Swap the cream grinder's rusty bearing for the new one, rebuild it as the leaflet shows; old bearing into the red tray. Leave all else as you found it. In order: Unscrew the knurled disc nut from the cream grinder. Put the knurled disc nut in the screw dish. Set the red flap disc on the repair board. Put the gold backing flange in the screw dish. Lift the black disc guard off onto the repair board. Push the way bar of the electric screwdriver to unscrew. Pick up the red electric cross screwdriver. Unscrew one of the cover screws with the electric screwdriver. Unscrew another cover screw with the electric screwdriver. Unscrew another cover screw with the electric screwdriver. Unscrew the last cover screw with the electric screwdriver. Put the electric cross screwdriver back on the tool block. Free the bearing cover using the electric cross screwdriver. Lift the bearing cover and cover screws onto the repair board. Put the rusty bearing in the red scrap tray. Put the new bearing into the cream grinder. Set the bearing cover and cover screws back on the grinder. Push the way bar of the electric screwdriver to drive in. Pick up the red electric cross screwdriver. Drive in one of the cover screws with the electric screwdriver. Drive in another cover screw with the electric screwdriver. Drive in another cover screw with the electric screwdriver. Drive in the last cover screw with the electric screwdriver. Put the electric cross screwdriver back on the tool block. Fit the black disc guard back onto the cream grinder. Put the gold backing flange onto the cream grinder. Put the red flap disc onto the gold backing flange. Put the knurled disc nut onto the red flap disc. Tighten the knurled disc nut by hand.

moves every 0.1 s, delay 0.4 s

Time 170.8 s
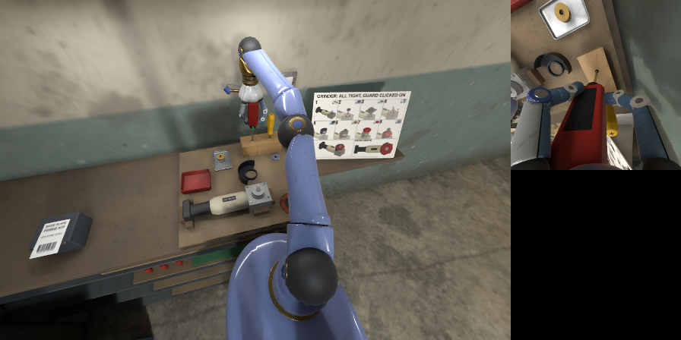C552 R497624416501600495563503577040t500471645i506517642m464507645e527585349 E486552

hold
hold
hold
R501499499
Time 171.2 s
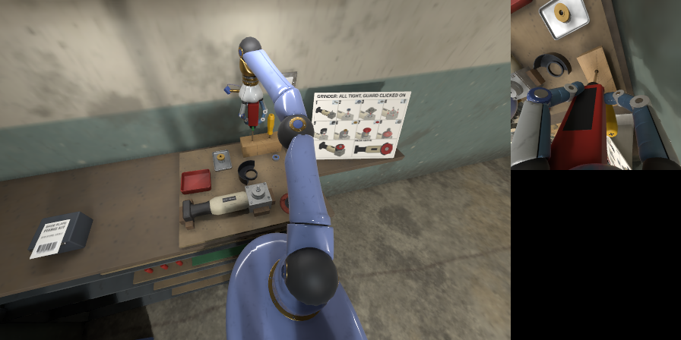C552 R497624416501600494563504577040t500471645i506517642m463507645e527586348 E486552

R501501500501500499500
R501504500
R501505499t501530485i476482478e505498499
R501504499e504499498
R501504499e503499499
R501505500
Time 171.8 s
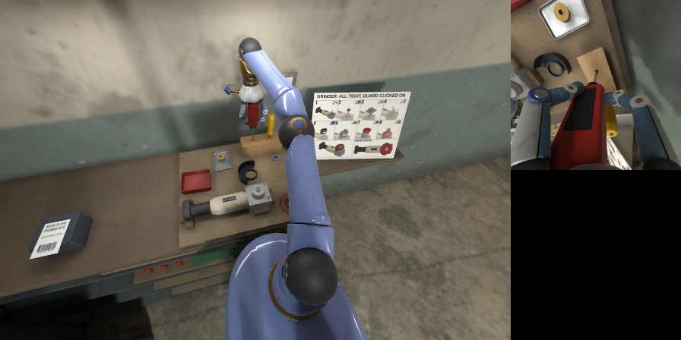C552 R497625416502600495563503577040t500471645i506517642m464506645e528586349 E486552

R501505500
R501505500
R501505500
R501505499
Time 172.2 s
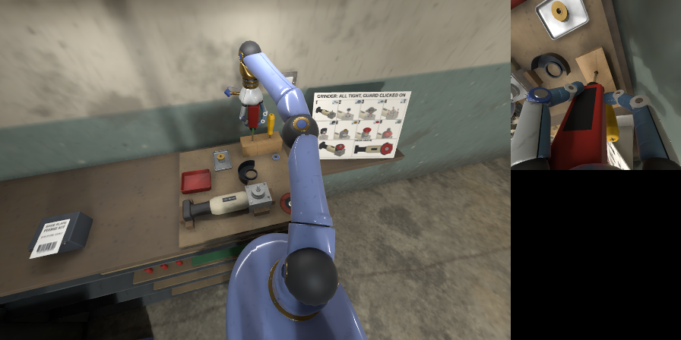C552 R497627416502600495563503577040t500471645i506517642m464507645e530585348 E486552

R501505499
R501505500
R501506500
R501506500
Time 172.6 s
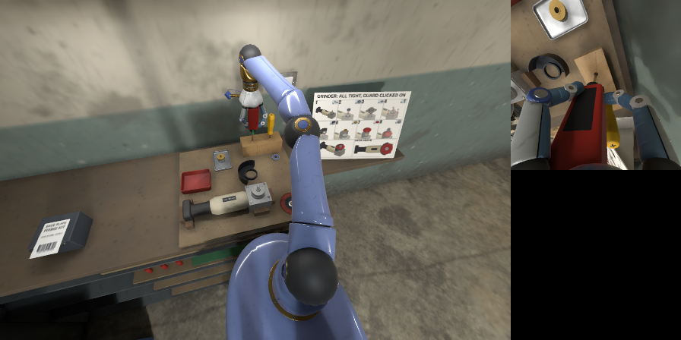C552 R497630416501600495563503577040t500471645i506517642m464507645e532586348 E486552

R501506499
R501498500
R501496500
hold
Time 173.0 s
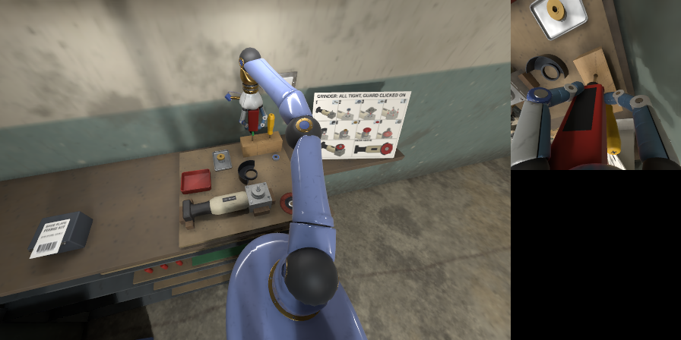C552 R497632416501600495563503577040t500471645i506517642m464507645e532587349 E486552

hold
hold
hold
R501499499
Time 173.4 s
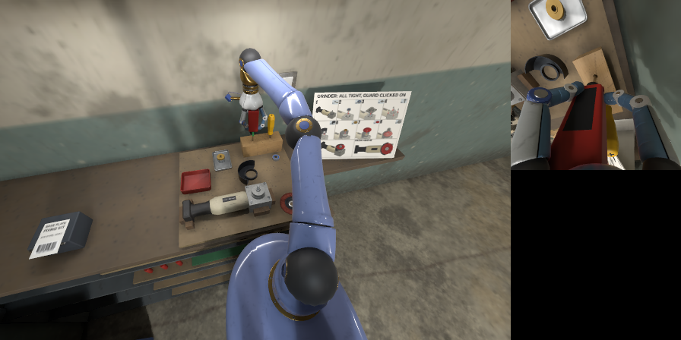C552 R497632416502600495563503577040t500471645i506517642m464507645e532587349 E486552

R501501499
R501503499
R501505500
R500499500
hold
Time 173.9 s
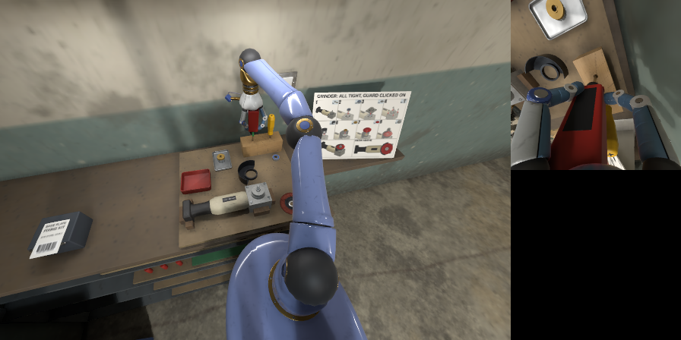C552 R497632416502600495563503577040t500471645i506517642m464507645e533587349 E486552

R501497499
Ri477481479
hold
hold
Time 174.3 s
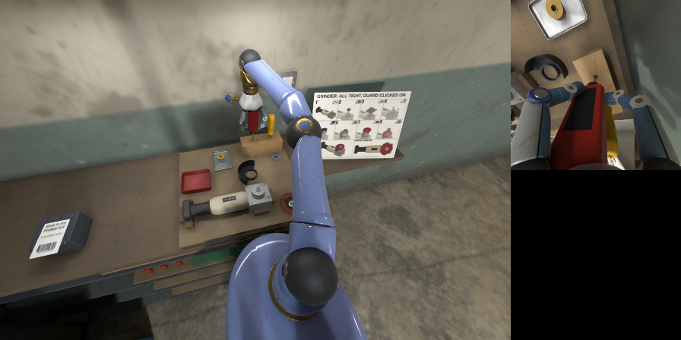C552 R497632416502600495563503577040t500471645i506517642m463507645e532587349 E486552

hold
R500499500
R499501500
R499503499
R500505499
R500507500
